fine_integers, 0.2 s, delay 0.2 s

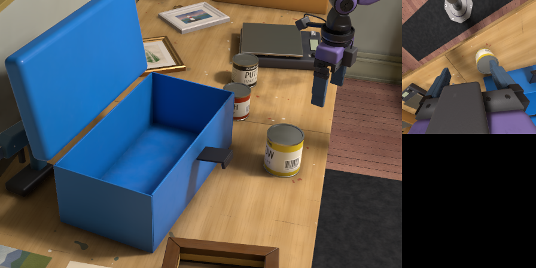R 324 -19 1102, 1 -2 -100, 32 95 -2, 94. Camera 318 1290 1864, 18 -80 -57, -97 -23 2
32357,-1889,110227,5101,30868,-274,9400

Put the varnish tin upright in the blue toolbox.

32351,-1894,110223,17097,26103,-47,9400
